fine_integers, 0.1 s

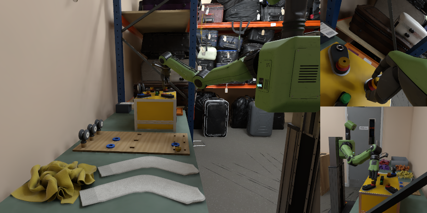R 472 -701 241, 1 0 -100, -5 -100 0, 18, tips 15 25 124, 16 72 126, 7 43 73, -10 40 65. Base. Camera 491 698 391, 1 -98 -20, -100 0 0
47206,-70083,24084,31379,-832,216,1798,1470,2465,12402,1563,7186,12563,661,4340,7287,-987,4011,6520,0,0,0

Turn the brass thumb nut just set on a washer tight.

45901,-69991,24033,31408,-1238,-233,1598,1400,2426,12407,1516,6823,12510,661,4380,7376,-986,3998,6470,7,0,3
